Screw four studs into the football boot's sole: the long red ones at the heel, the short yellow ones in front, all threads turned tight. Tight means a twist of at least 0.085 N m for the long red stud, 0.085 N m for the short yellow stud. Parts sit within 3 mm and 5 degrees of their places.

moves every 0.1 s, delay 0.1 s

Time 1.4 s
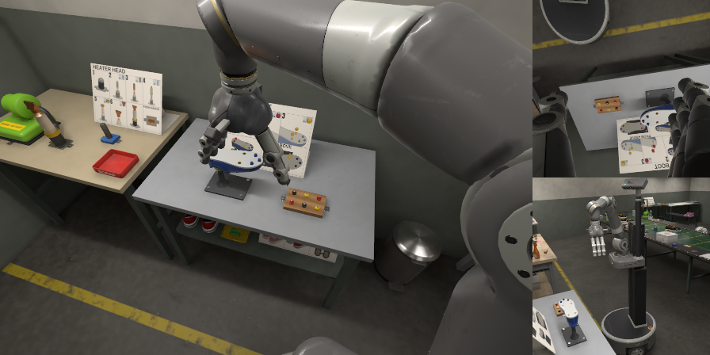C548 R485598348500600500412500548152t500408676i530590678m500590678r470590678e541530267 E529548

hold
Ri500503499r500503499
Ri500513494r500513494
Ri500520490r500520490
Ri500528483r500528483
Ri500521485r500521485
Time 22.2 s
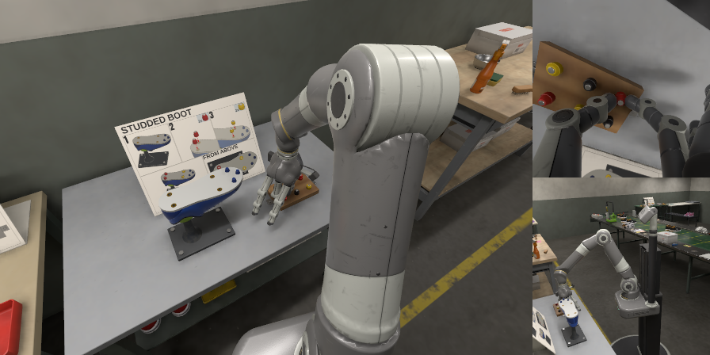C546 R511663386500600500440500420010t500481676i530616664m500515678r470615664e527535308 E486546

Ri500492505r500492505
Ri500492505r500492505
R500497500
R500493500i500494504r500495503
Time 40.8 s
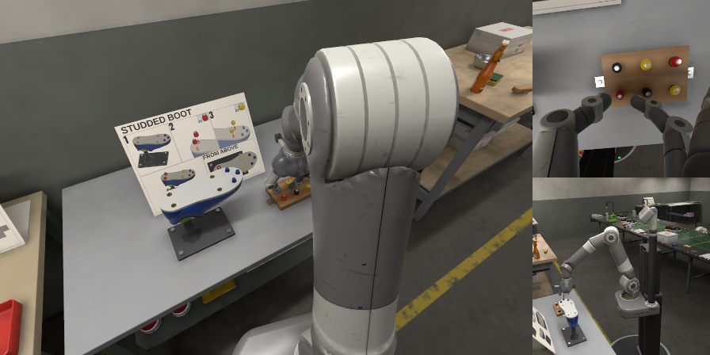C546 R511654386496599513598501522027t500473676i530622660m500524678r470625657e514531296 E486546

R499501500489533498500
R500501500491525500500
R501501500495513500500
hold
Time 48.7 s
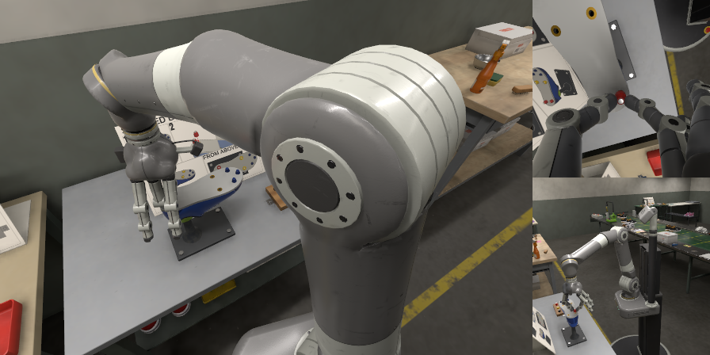C546 R438618345500600500509500400009t500482675i530600674m500514678r470600674e511528281 E486546

R500503500
R500504500
hold
hold
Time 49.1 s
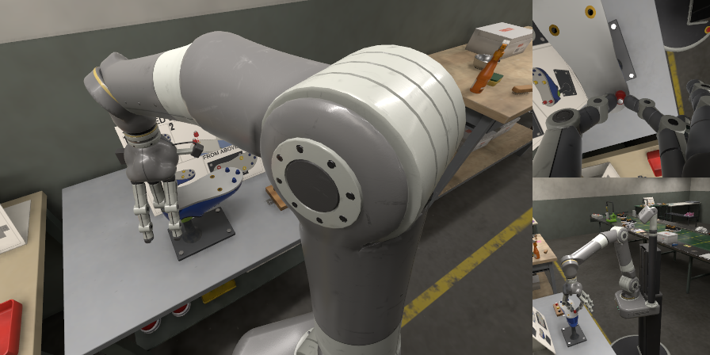C546 R438619345500600500509500400008t500482675i530600674m500513677r470600674e510528281 E486546

R501502500499521500500t500507498i500502499m500491497r500502498e497500497
R501502500499541500500t500516494i500504497m500478490r500504497
R501501500500548500500t500525488i500503498m500464480r500502498
R501501500500549500500t500528485i500498501m500461476r500498501
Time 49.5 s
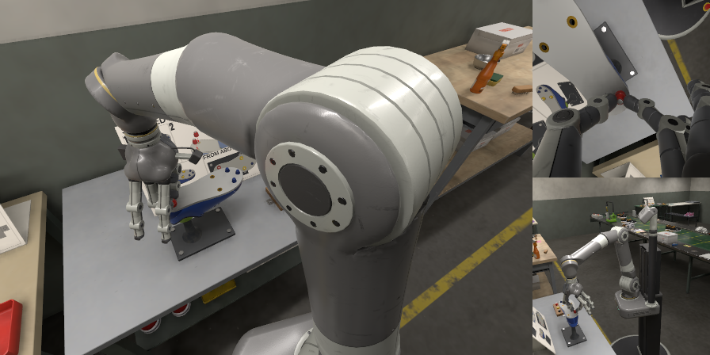C546 R438619345499600500470500405006t500483675i530602673m500512677r470603672e510528280 E486546

R501501500500549500500t500528486i500495503m500461476r500495503
R501501500499549500500t500528486i500494503r500494503
R501501500499549500500i500495502r500495502
R501501500500549500500t500527486
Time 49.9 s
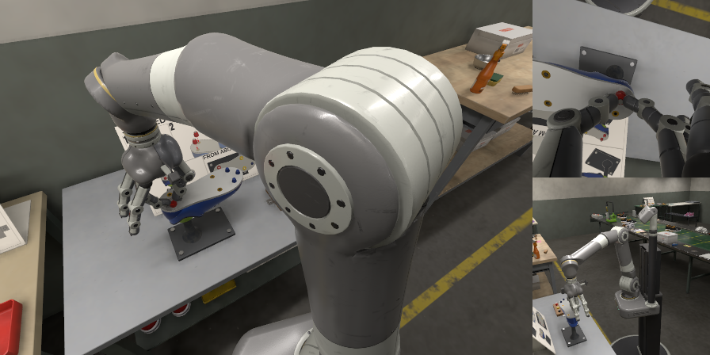C546 R438619345499600500413499451005t500484675i530598675m500512677r470598675e509528280 E486546

R501501500500548500500
R501501501499548500500
R501501501499549500500
R501501500500548500500i500499501r500499501
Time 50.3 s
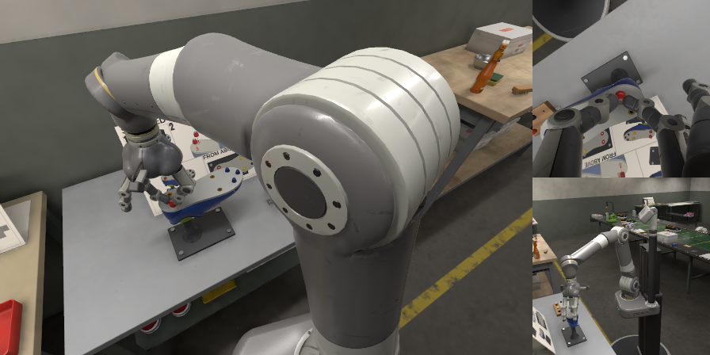C546 R438619346499600500403499524005t500484675i530595676m500512677r470595675e509528280 E486546

R500501500500548500500
R500501500499548500500
R500501500499548500500
R500501500500548500500
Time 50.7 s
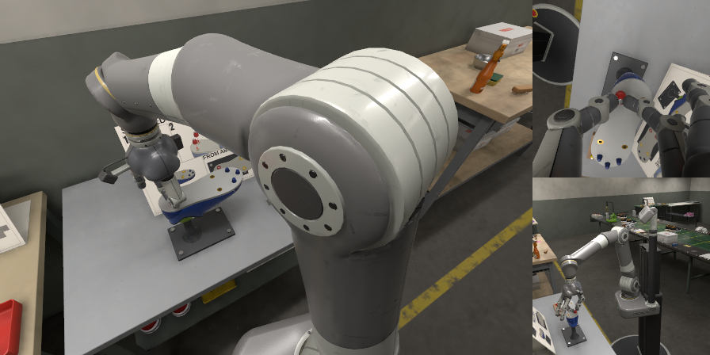C546 R438619346499600500445500584005t500484675i530595676m500512677r470595676e508528280 E486546

R500501500500548500500
R500501500500548500500
R500501500499548500500
R499500500499548500500
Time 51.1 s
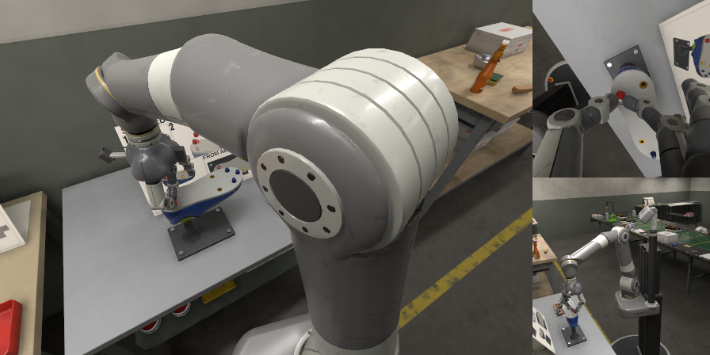C546 R438619346500600500517500599005t500484675i530595677m500512677r470595676e508528279 E486546

R499500500500548500500
R499501500500547500500
R499500500500547500500e496501497
R499500500500548500500
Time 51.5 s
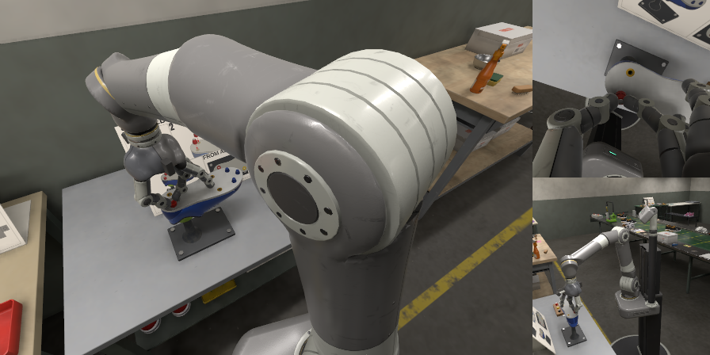C546 R438619346500600500579500561005t500484675i530595677m500512677r470595676e507528279 E486546

R499500500500548500500
R499500501500548501500
R499500501500548501500
R499500501500548500500
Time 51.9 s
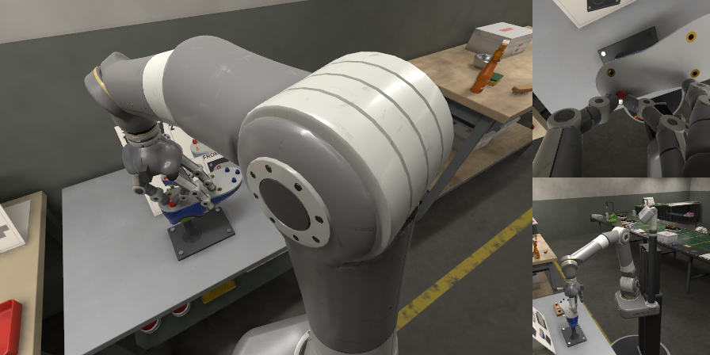C546 R438619346500600500600500491005t500484675i530595677m500512677r470595676e507528278 E486546

R499500501500548500500
R499500501500547500500
R499500501500541501500
R499498502500523501500
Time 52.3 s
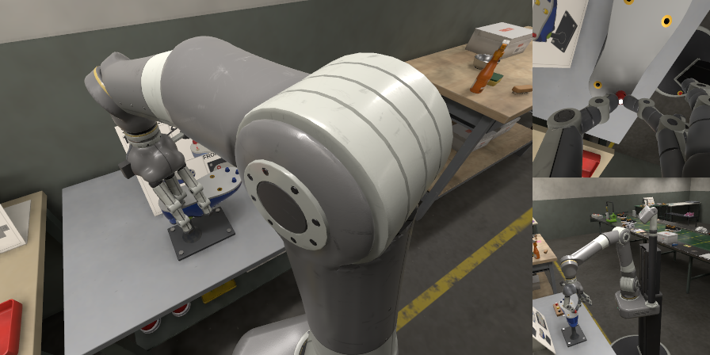C546 R438619345500600500568500426005t500484675i530595677m500512677r470595676e506528278 E486546

R500497502
hold
hold
R499497501t500518492m500473486
R499496501501496500500t500504498m500493497
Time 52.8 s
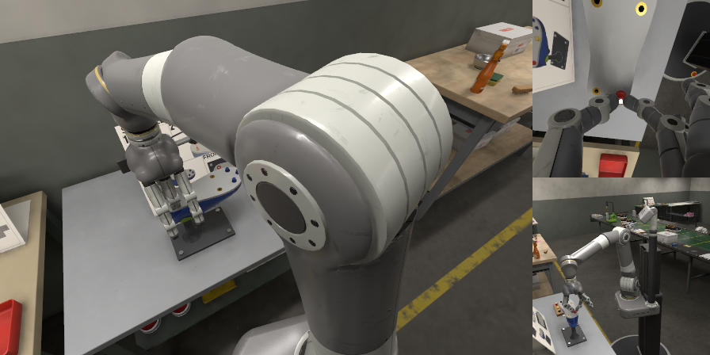C546 R438619345500600499558500418005t500484675i530595677m500512677r470595676e507528278 E486546

R500497501501479500500t500499500m500501500
R500497501501460500500t500497500m500502500
R500498501500452500500t500496500m500502499
R500500501500451500500t500497500
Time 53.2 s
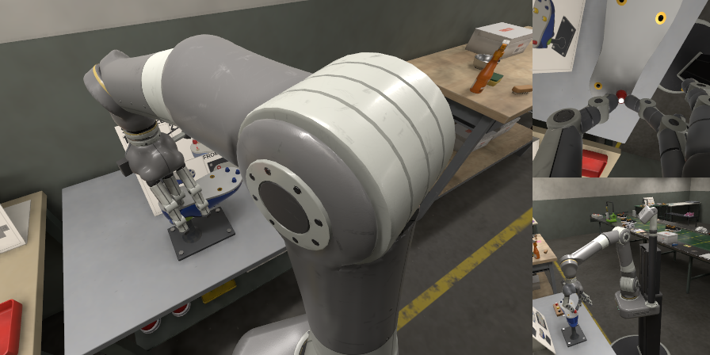C546 R438618346500600500586500449009t500483675i530595677m500515678r470595676e507528278 E486546

R500501500500452500500t500499500
R500500499500451500500
R500500500500451500500t500499500i500511494m500502500r500511494
R500500500500452500500i500517491m500502501r500517491
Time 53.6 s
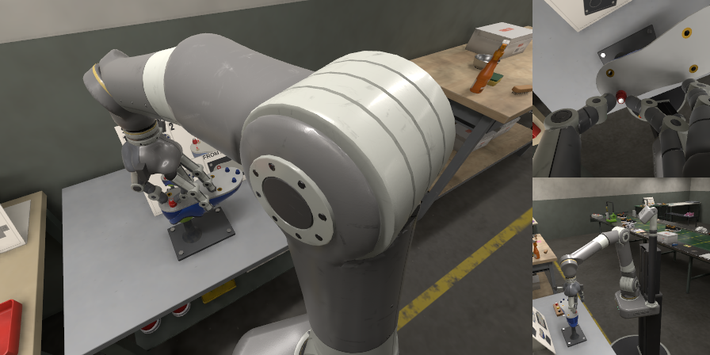C546 R438618346500600500598500522012t500481675i530595676m500516677r470595676e508528279 E486546

R500500500500452500500t500498501i500520488m500502501r500517490
R500500500500452500500i500516489m500502501r500516489
R500500500500451500500i500513490r500514490
R501500500500451500500i500509493r500511492
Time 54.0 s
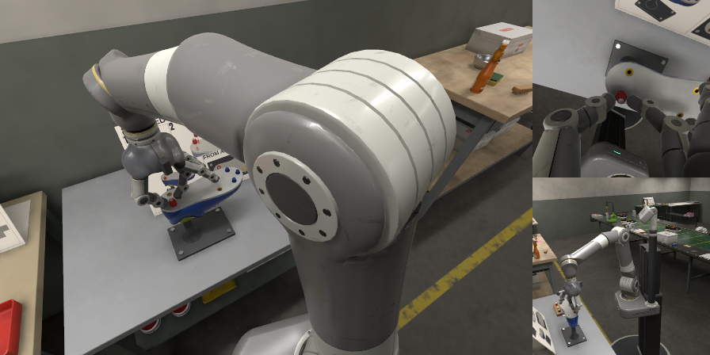C546 R438618346500600500556500583016t500479676i530617664m500519678r470616664e508528279 E486546

R501500500500452500500i500506495r500506495
R500500500500452500500
R500500500500452500500r500501499
R500500500500452500500r500504497
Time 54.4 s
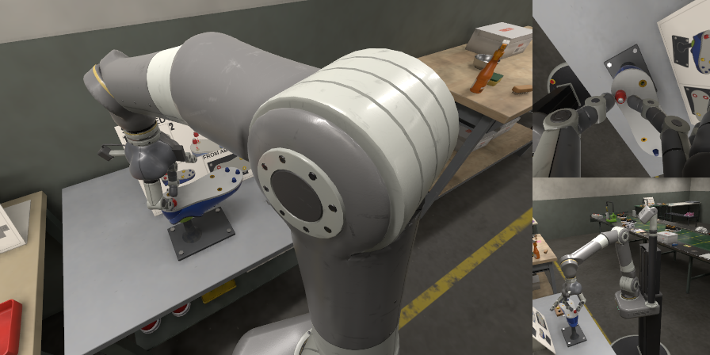C546 R438618346500600500483500599017t500479676i530624657m500519678r470622660e509528280 E486546

R500500500500452500500e498500499
R500500500500452500500r500502498
R500500500500451500500
R501500501500452500500
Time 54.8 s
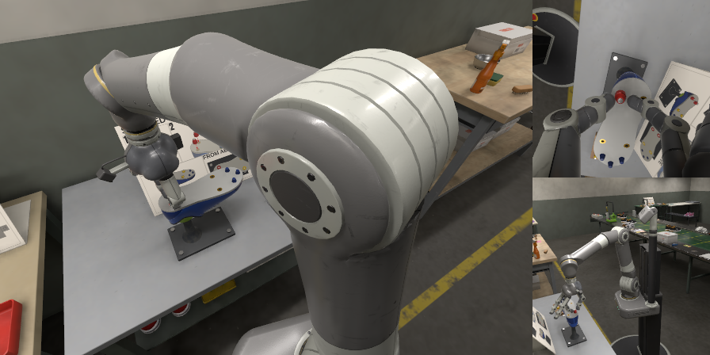C546 R438619346499600500420500560017t500479676i530624657m500519678r470625657e509528280 E486546

R501500500500452500500
R500500500500452500500
R500500500501452500500
R500501500501452500500
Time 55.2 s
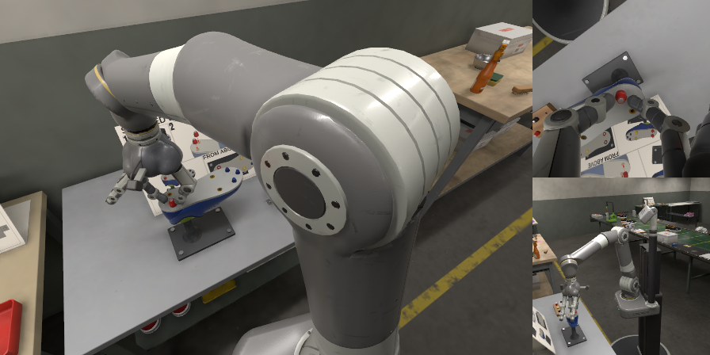C546 R438619346499600500401499489017t500479676i530624657m500519678r470625657e509528280 E486546

R500500500500452499500
R500500500500451499500
R500501500500452500500
R500500500500452500500
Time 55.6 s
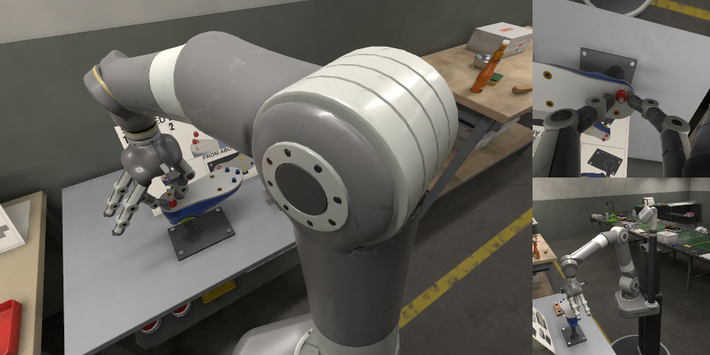C546 R438619346500600500436500424017t500479676i530624657m500519678r470625657e509528281 E486546

R500500500500461500500t500505500m500495500
R500503500500481500500
R500503500t500505500m500495500
Rt500505500m500501500
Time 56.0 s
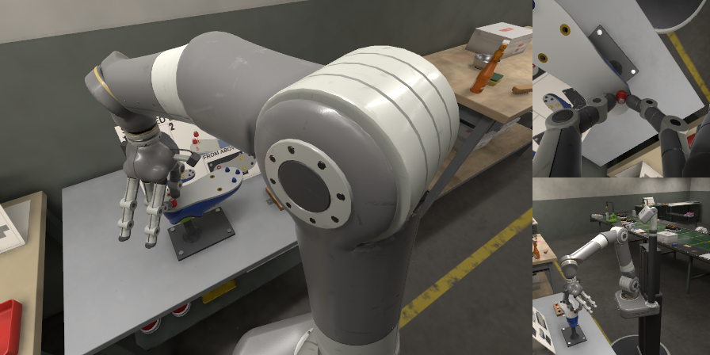C546 R438619346500600500476500403011t500482676i530624657m500516678r470625657e509528281 E486546

Rt500509496i500498502m500486494r500497502
Rt500519490i500493506m500469484r500493506
Rt500527484m500456473r500493506
Rt500527485i500492506m500458474r500492506
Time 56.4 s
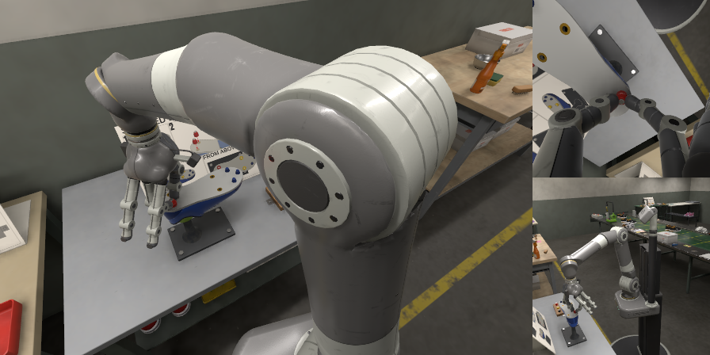C546 R438620346500600500475500403006t500485675i530619662m500514677r470619661e509528281 E486546

R501501500500502500500i500492506m500459475r500492506
R501501500500518500500i500492506r500492506
R501501500500537500500i500492505r500492505
R501501500500546500500i500492505r500492505
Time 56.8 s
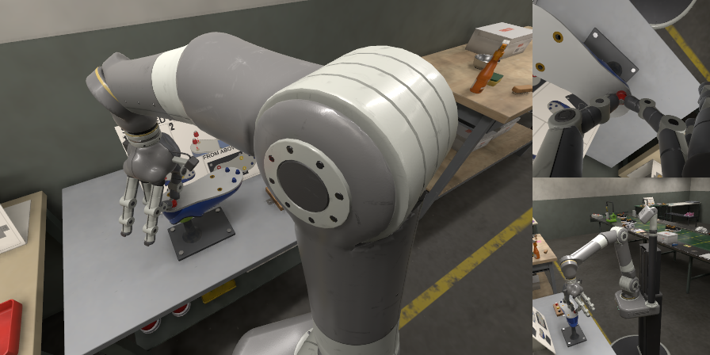C546 R438620346499600500449499414005t500485675i530610668m500514677r470610668e509528281 E486546

R501501500500548500500i500492505r500492505
R500501500500547499500i500492505r500492505
R500501500500547499500r500492504
R500501500500547500500
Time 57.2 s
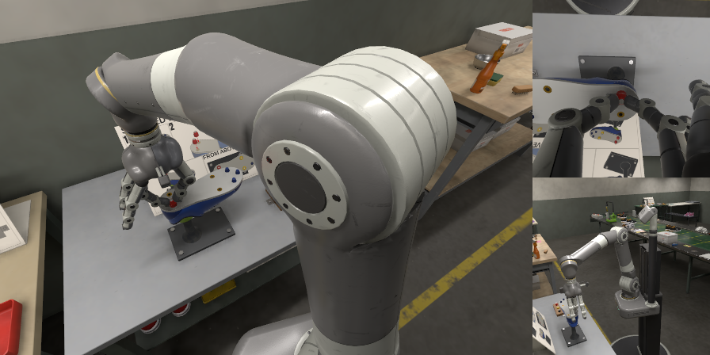C546 R438620346500600500405500470005t500485675i530601674m500514677r470600674e509528281 E486546

R500501500500547500500
R500501500500547500500r500497501
R500501500500547500500
R500501500500547500500e496500497
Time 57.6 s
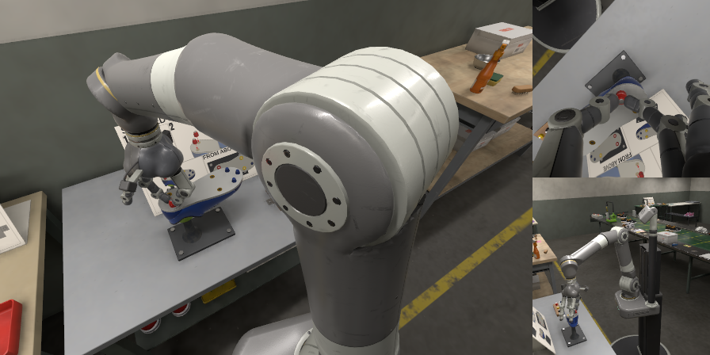C546 R438620346499600500409499541005t500485675i530600675m500514677r470595676e509528280 E486546

R499501500500547500500
R499501500500547499500
R499501500499547500500
R499501500500547500500
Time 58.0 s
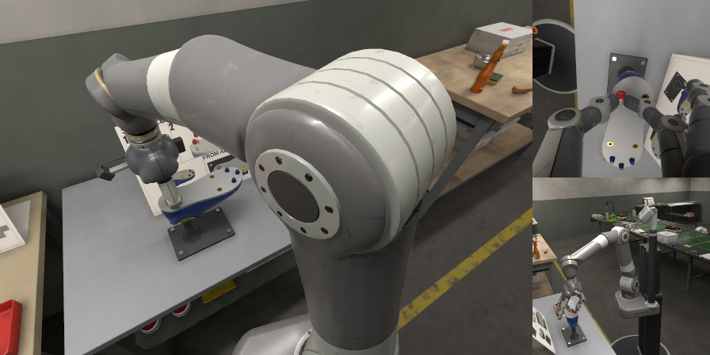C546 R438620346500600500460500591005t500485675i530600675m500513677r470595676e508528279 E486546

R499501500500547500500
R499501501499547500500
R499501501499547500500
R499501501500547500500
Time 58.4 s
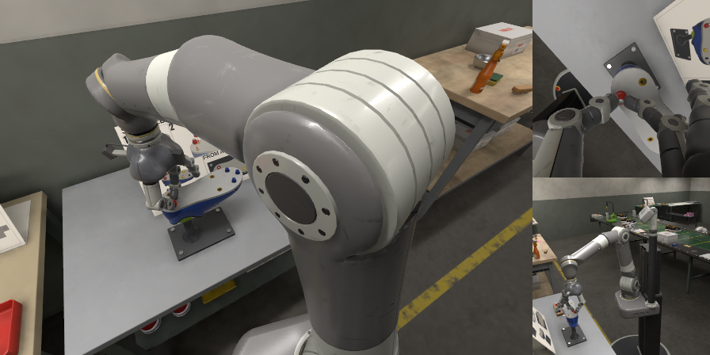C546 R438620346500600500531500595005t500485675i530600675m500513677r470595676e507528279 E486546

R499501501500547500500
R499501501500547500500
R499501501500547501500
R499501501500547501500
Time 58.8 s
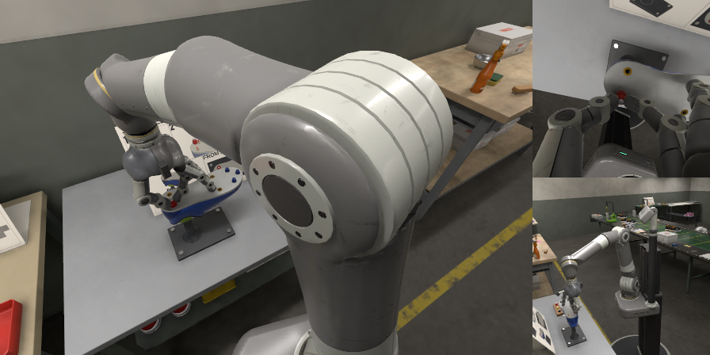C546 R438620346500600500586500550005t500485675i530600675m500513677r470595676e507528279 E486546

R499501501500547500500
R500501502499547500500
R500501502500547501500
R500501501500547501500
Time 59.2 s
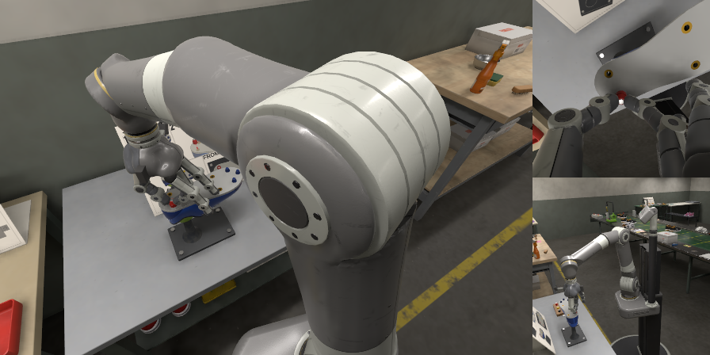C546 R438620346500600500598500480005t500485675i530600675m500513677r470595676e507528278 E486546

R500501501500546500500
R500501502500547500500e496501497
R500501501500544500500t500521490m500469484
R500499501501527501500t500507497m500488496
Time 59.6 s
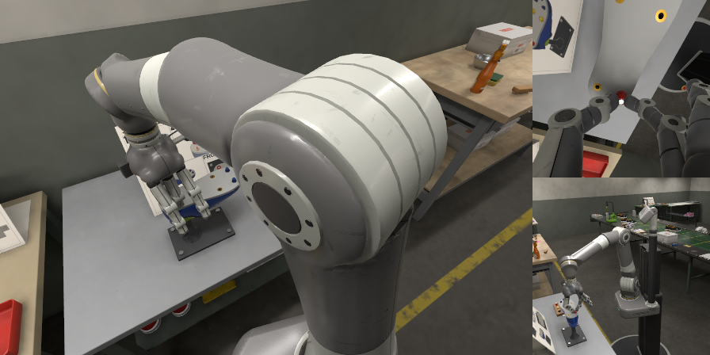C546 R438620346500600500562500421005t500485675i530600675m500514677r470595676e505528278 E486546

R501497501t500499500m500501500
Rt500498500m500502500
R500498501500500500500t500497500m500502499
R500499501
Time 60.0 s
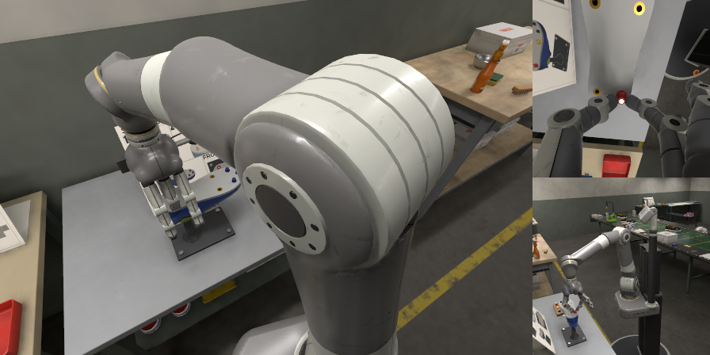C546 R438619346499600500555501416011t500482675i530600675m500517677r470595676e506528277 E486546

hold
R500500500500496500500
R500500500500479500500
R500500500500461500500
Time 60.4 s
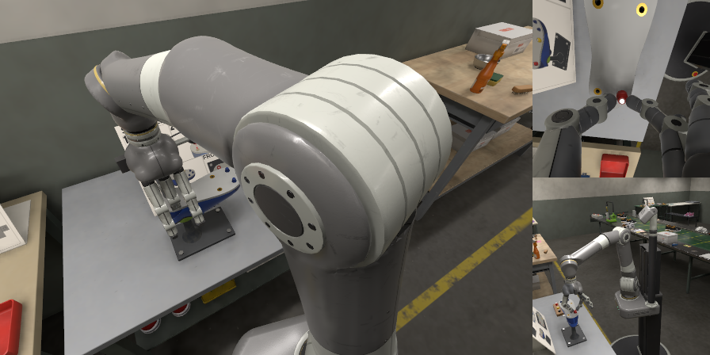C546 R438619346500600500566500425013t500481675i530600675m500517677r470595676e506528277 E486546

R500500500500454500500
R500500500500453500500
R500500500500453500500i500502499r500502499
R500500500500453500500t500499500i500508495m500501501r500510495
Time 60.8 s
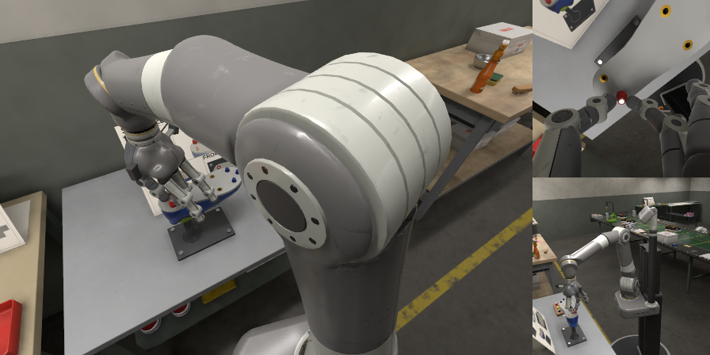C546 R438619346500600500599500488013t500481675i530600675m500517677r470595676e507528278 E486546

R500500499500453500500i500514491r500516492
R500500500500453500500t500498500i500517488m500502501r500517490
R501500500500453500500i500514490r500516489
R500500500500453500500i500511491r500513490
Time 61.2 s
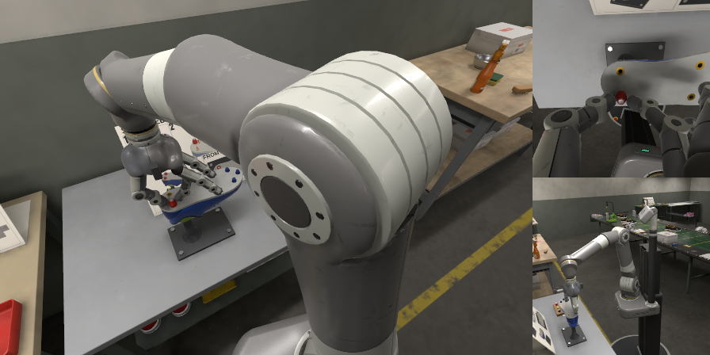C546 R438619346500600500581500558016t500479675i530617663m500518678r470614666e507528279 E486546

R500500500500453500500i500507494m500501500r500510492
R500500500500453500500r500506495
R501500500500453500500i500503498
R501500500500453500500
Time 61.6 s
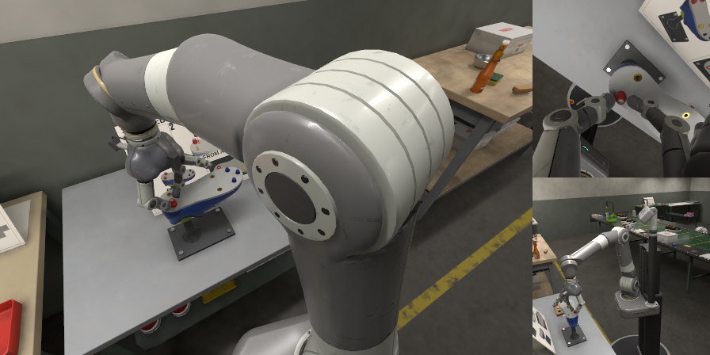C546 R438619346500600500521500598017t500479675i530624657m500519678r470624658e508528279 E486546

R500500500500453500500r500501499
R500500500500453500500
R500499500500453500500
R501499500500453500500
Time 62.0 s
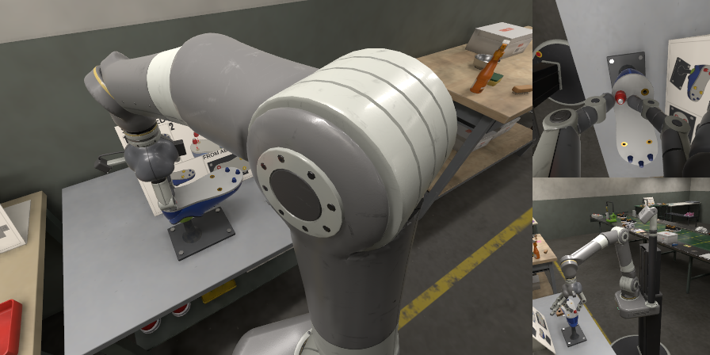C546 R438619346500600500450500586017t500479675i530625657m500519678r470625657e508528280 E486546

R500500500500453500500
R500500500500453500500
R500500500500453500500
R500500500500453500500
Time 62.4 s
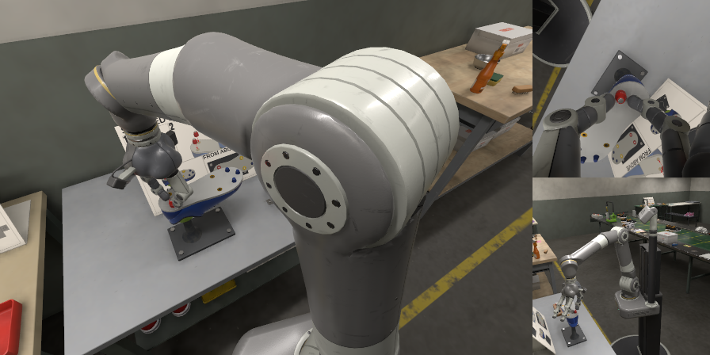C546 R438619346500600500405500530017t500479675i530625657m500519678r470625657e509528280 E486546

R500500500500453500500
R500500500500453500500e498500498
R500500500500453500500
R500500499500453500500
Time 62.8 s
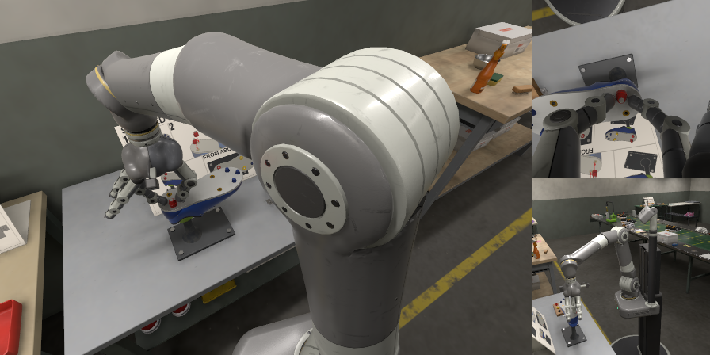C546 R438619346499600500409499458017t500479675i530625657m500519678r470625657e509528280 E486546

R501500501501454500500t500501500m500499500
R501501500501468500500t500504500m500495500
R500503500500488499500
R499503500t500504500m500495500
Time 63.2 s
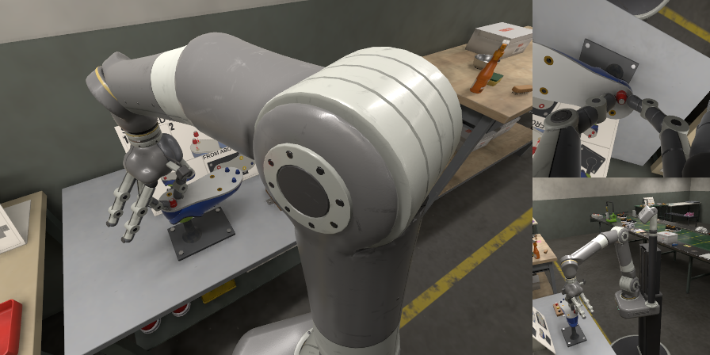C546 R438620346500600500439500421012t500481675i530625657m500516678r470625657e509528280 E486546

R500502500500500500500t500504500m500501500
Rt500501500m500496499
Rt500512495i500497502m500479491r500495504
R500501500500501500500t500522489i500494506m500464480r500493506
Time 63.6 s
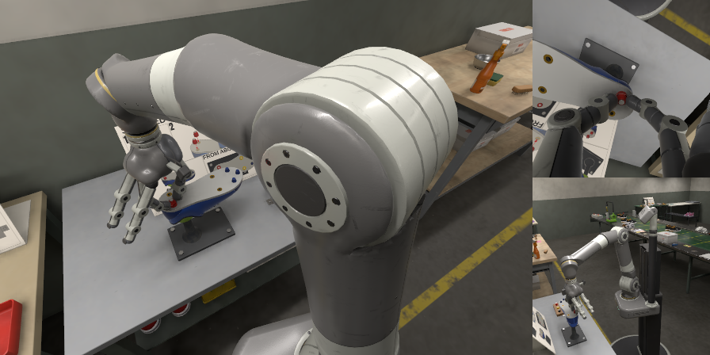C546 R438620346500600500439500421009t500483675i530624658m500515678r470624658e509528280 E486546

R500501500500515500500t500527486i500493506m500458474r500492506
R500501501500534500500i500492506r500492506
R500501501500544500500t500527486i500492506r500492506
R500501501500547500500i500492506m500460476r500492505
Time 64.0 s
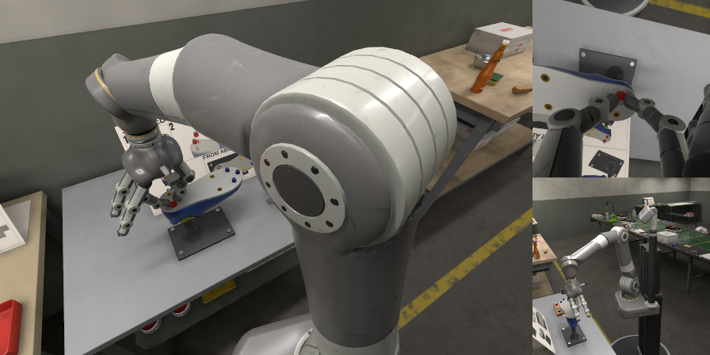C546 R438620346500600500411500454005t500484675i530614665m500513677r470614665e509528280 E486546

R501501501500548500500i500492505r500492505
R500501500500547500500i500492505r500492505
R500501500500547500500i500492505r500492505
R500501500500547500500i500492505r500492505
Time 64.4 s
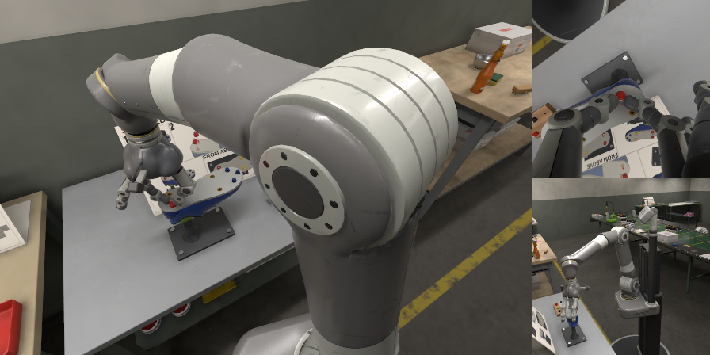C546 R438620346499600500403499525005t500484675i530605671m500513677r470604672e509528280 E486546

R500501500500547499500r500491504
R500501500499547500500
R500501500499547500500
R500501500500547500500
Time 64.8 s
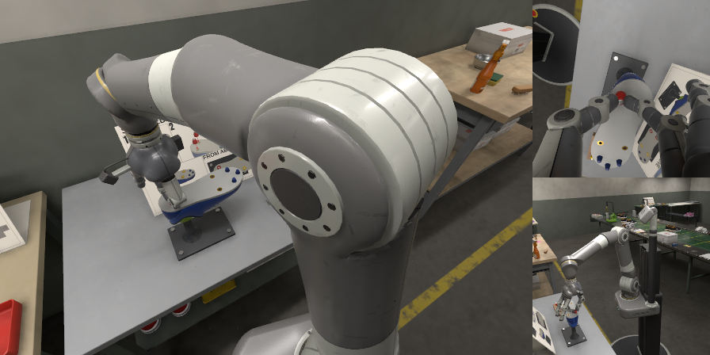C546 R438620346499600500445500583005t500484675i530599675m500513677r470595676e508528280 E486546

R500501500500547500500
R500501500499546500500
R500501500499546500500
R499501500500547500500
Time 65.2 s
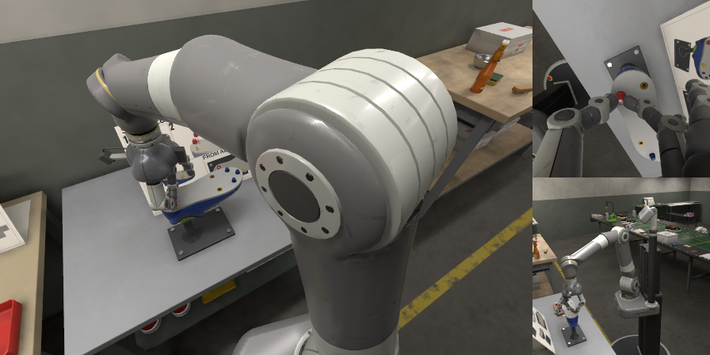C546 R438620346499600500514500599005t500484675i530599675m500513677r470595676e508528279 E486546

R499501500500547500500
R499501500499546500500
R499501500499546500500e495500497
R499501501499547500500
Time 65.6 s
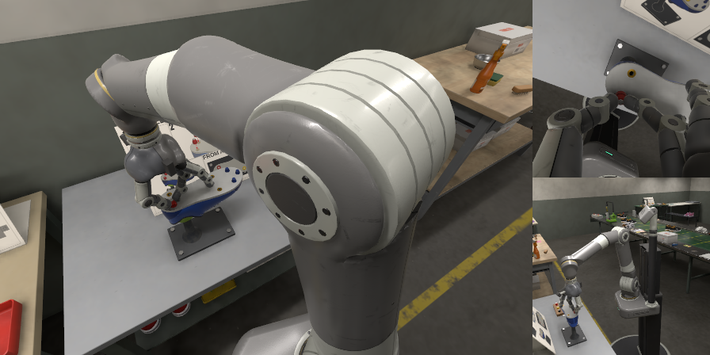C546 R438620346500600500577500564005t500484675i530599675m500513677r470595676e507528278 E486546

R499501501500547501500
R499501501500546501500
R499501501500546500500
R499501501500547500500
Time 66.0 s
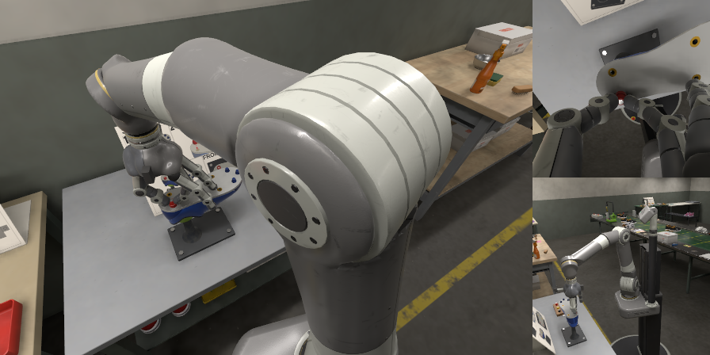C546 R438620346500600500600500497005t500484675i530599675m500513677r470595676e506528278 E486546

R499501501500547501500
R499501501500546501500
R499501501500546501500
R500500501500542501500t500520491m500471486
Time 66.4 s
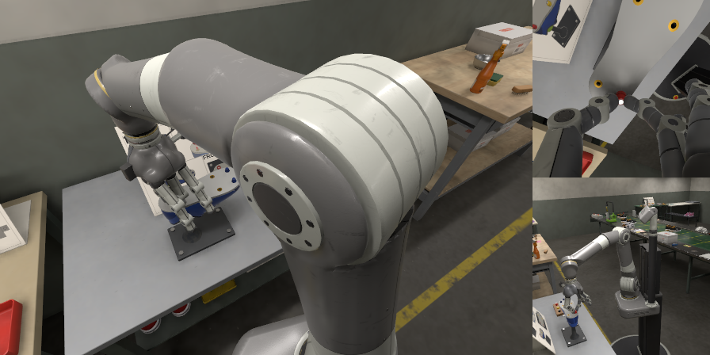C546 R438620346500600500573500431005t500484675i530599675m500513677r470595676e506528278 E486546

R500498501500525500500t500506498m500491497
R500496501t500499500m500501500
R500496501t500498500m500502500
Rt500497500m500501499
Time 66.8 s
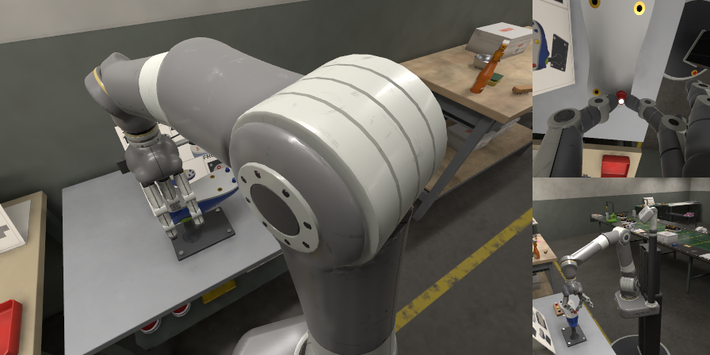C546 R438619346500600500556500417009t500483675i530599675m500515678r470595676e506528277 E486546

Rm500501499
Ri500502499r500502499
R500500500500496500500
R500500500500478500500
